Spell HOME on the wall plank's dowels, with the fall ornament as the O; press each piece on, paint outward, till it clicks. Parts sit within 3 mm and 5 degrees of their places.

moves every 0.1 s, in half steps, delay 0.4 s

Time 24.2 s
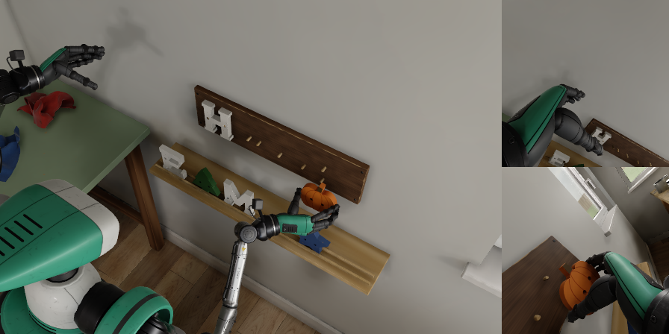C552 R538807464557511582583493444096t514488623i521606624m504605625r488602622l472599605e470852372 L399728509594534504500513401096t515512623i521394624m504394625r487393622l472396602e309789485

R411484558502498499500e514468551
R412482560e515460556
R415482560e497464561
R425482560500500500500e474470567
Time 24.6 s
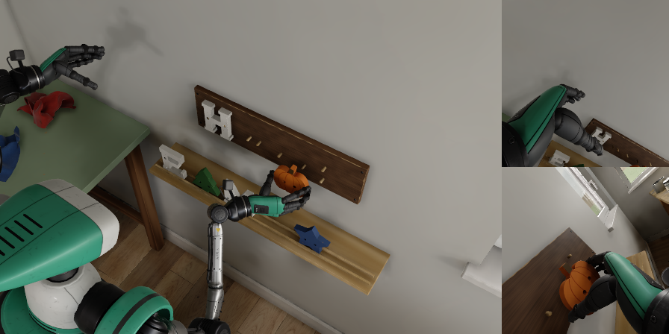C552 R519803477557509582582493444096t514488623i521606624m504605625r488602622l472599605e468850383 L399728509594534504500513401096t515512623i521394624m504394625r487393622l472396602e309789485

R438480561i499490503r500497501e465472564
R458480552e472474550
R478484538
R493490517
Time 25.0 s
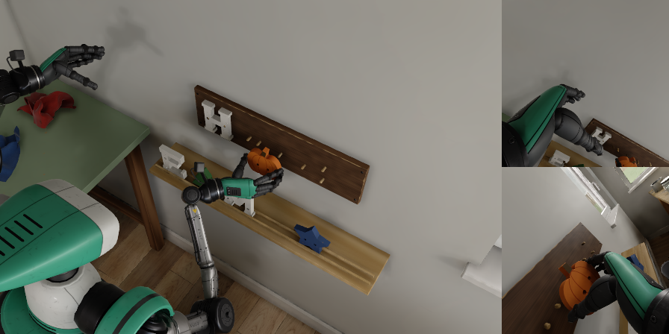C552 R501800489557508582582493444096t515488623i521606624m504605625r487602622l472599605e469843395 L399728509594534504500513401096t515512623i521394624m504394625r487393622l472396602e309789485

hold
hold
R500500500
hold
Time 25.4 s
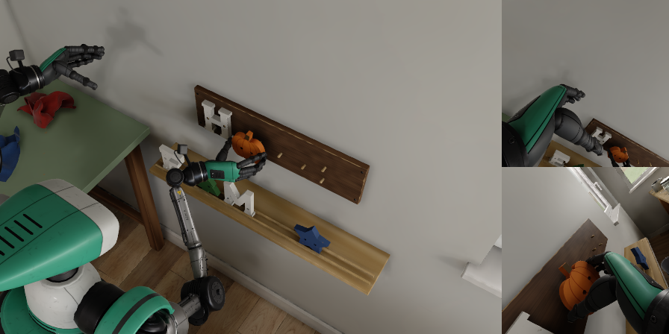C552 R491796500557508582582493443096t515488623i521606624m504605625r487602622l472599605e463837406 L399728509594534504500513401096t515512623i521394624m504394625r487393622l472396602e309789485

hold
hold
R504500502
R508502504502502499500
R509502506
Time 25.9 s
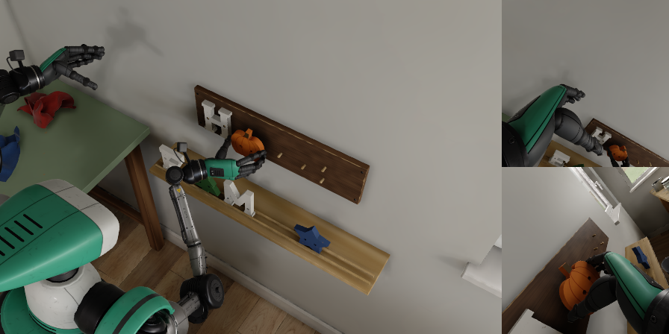C552 R491796501557508582582493444096t515488623i521606624m504605625r487602622l472599605e463837407 L399728509594534504500513401096t515512623i521394624m504394625r487393622l472396602e309789485

R506500508
R507498510
R507498510
R507500510
R507500510
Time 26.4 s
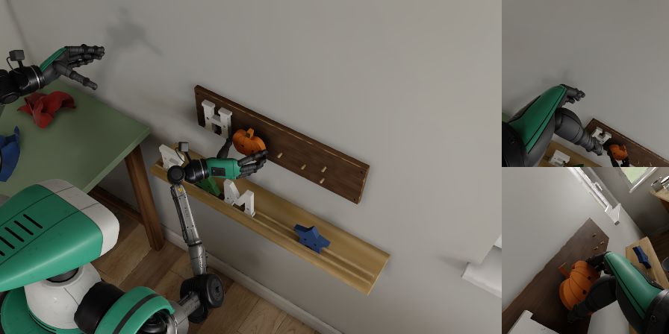C552 R493796502558507581582493443096t515488623i521606624m504605625r487602622l472599605e463836407 L399728509594534504500513401096t515512623i521394624m504394625r487393622l472396602e309789485

R505498507
hold
hold
hold
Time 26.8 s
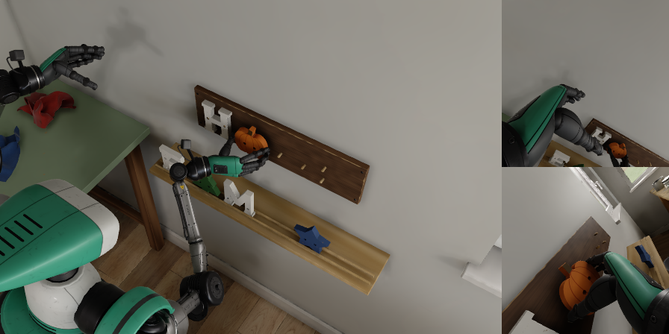C552 R494796504558507581582493443096t515488623i521606624m504605625r487602622l472599605e463835408 L399728509594534504500513401096t515512623i521394624m504394625r487393622l472396602e309789485

hold
R506500508t500523504i499487503m500492500r501497501
R511500519t500536504i499481505m500488501r501495501
R513498522t500539504i499480505m500487501
R515500524i499479505
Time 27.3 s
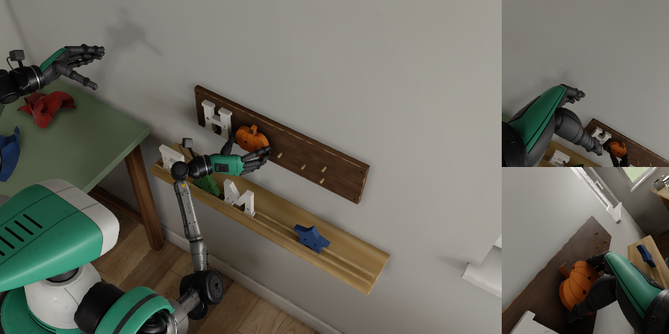C552 R495796505558507581582493443096t515488623i521606624m504605625r487602622l472599605e463835409 L399728509594534504500513401096t515512623i521394624m504394625r487393622l472396602e309789485

R517502524t502539504
Rt503541503i500477505m501488501r501496501
R510504515
R503504505
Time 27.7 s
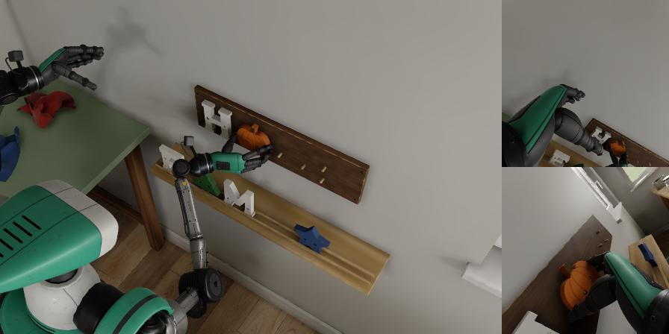C552 R496796507558507581581493442096t513489623i520607624m503605625r487602622l472599605e462833410 L398727508594534504500513401096t515512623i521394624m504394625r487393622l472396602e309789485

R500504500
R498502497
hold
hold
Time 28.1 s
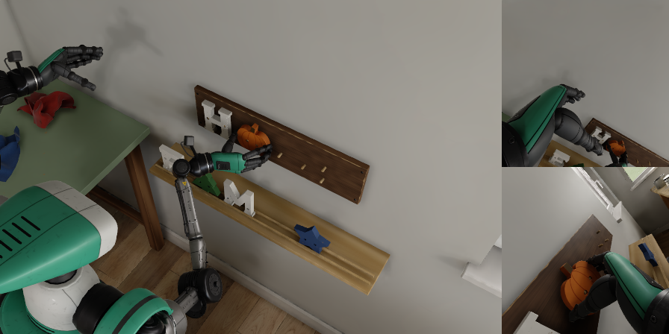C552 R496796507558507582582494443096t513490623i520607624m503606625r487603622l472599605e462833410 L398727508594534504500513401096t515512623i521394624m504394625r487393622l472396602e309789485

hold
Rt499520504i500489504m500493501r500498500
Rt499500500i500499500m500499500r500501500
Rt500499500i500501500m500501500l500501499
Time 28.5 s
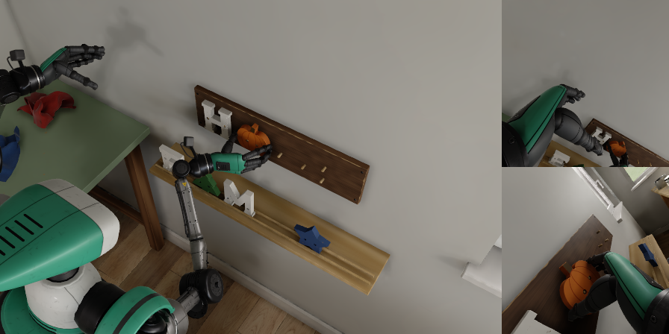C552 R495796507557507582582493443096t515490624i521607624m503606625r488603622l472599605e462834410 L399728509594534504500513401096t515512623i521394624m504394625r487393622l472396602e309789485

R499500498i500502499m500502499r500502500l500502499
Rt500499500i500502499m500502499r500502500l500503498
Ri500503498m500503498r500503499l500504498
Rt500493496i500505497m500505497r500506497l500508496
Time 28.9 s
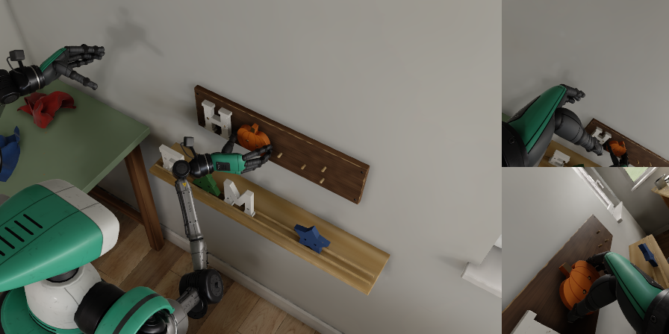C552 R495796507557507582582493443096t515488623i521607623m503607625r487604622l472599605e462834409 L399728509594534504500513401096t515512623i521394624m504394625r487393622l472396602e309789485

Rt500495497i500502498m500503498l500507496
Ri500499500m500501500r500504498
hold
Ri500499501l499503498
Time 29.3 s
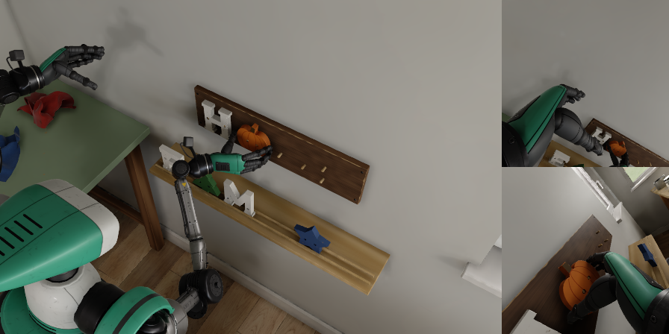C552 R495796507558507581582493443096t515486622i521610622m503610623r487607621l472603602e462834409 L399728509594534504500513401096t515512623i521394624m504394625r487393622l472396602e309789485

Rt500500499
R494500492t500501500e507500495
R484500474m501499500
R473498455l500501499
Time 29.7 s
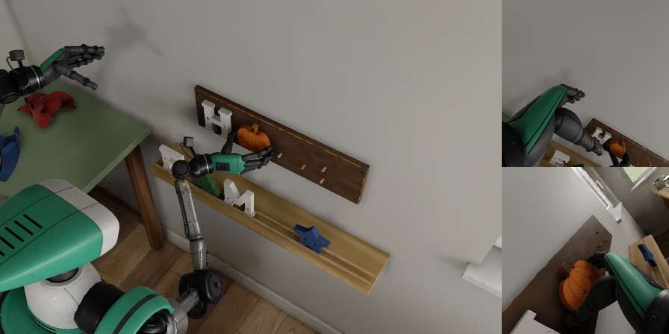C552 R495796506558507581582493443096t515482620i521611621m503612623r487611619l472606601e462834409 L399728509594534504500513401096t515512623i521394624m504394625r487393622l472396602e309789485

R462498443
R458500437t500499500
R456500435l500502499e501526470
R465500444e503520476
